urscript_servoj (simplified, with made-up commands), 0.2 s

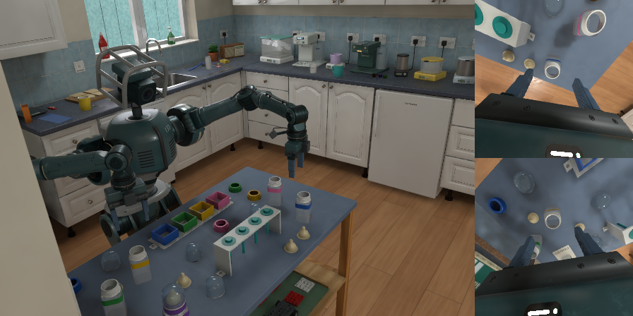R joints 142 66 -125 114 -67 95 -118, 378 -316 217, 0 0 -100, 34 94 0, 78. L joints 118 25 -123 55 122 -90 35, 592 248 213, -1 0 -100, -22 98 0, 78. Torso joints 374. Base. Camera 1285 -835 867, -61 67 -42, 76 65 -6
right: servoj([2.4750, 1.1509, -2.1833, 1.9912, -1.1733, 1.6496, -2.0509])
right: rq_move(74)
left: servoj([2.0545, 0.4400, -2.1384, 0.9548, 2.1230, -1.5692, 0.6054])
left: rq_move(74)
set_torso([0.374])
set_base([0.000, 0.000, 0.0000])

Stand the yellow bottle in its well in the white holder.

right: servoj([2.3686, 1.2093, -2.1851, 2.0274, -1.2768, 1.5865, -2.0086])
left: servoj([1.9509, 0.3982, -2.1362, 0.8276, 2.1029, -1.5241, 0.5704])
set_torso([0.372])
